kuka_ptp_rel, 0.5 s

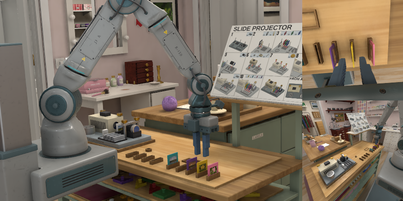R joints 53 30 7 118 -6 32 -35, 358 -321 90, 0 0 -100, -12 -99 0, 25. Torso joints 510. Base. Camera -792 -1128 505, 74 65 -17, 65 -75 -5

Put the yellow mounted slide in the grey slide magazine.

PTP_REL {A1 -0.15, A2 1.51, A3 -0.24, A4 -0.10, A5 -0.43, A6 -1.32, A7 -0.04}
